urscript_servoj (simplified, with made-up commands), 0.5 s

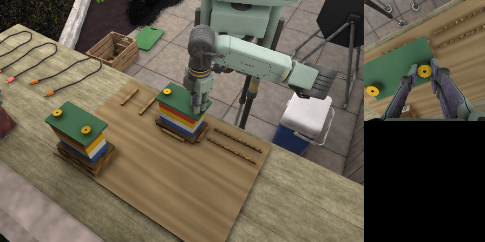R joints -51 108 54 126 53 106 140, 514 -91 178, 0 0 -100, 71 70 0, 25. Torso joints 617. Base. Camera 1076 -22 824, -59 -13 -80, -21 98 0
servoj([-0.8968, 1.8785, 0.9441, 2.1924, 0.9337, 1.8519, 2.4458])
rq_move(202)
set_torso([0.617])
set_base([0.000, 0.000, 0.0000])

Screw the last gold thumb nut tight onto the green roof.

servoj([-0.8336, 1.7928, 0.9087, 2.1945, 0.9682, 1.9360, 2.9021])
rq_move(170)
set_base([0.000, 0.000, -0.0002])
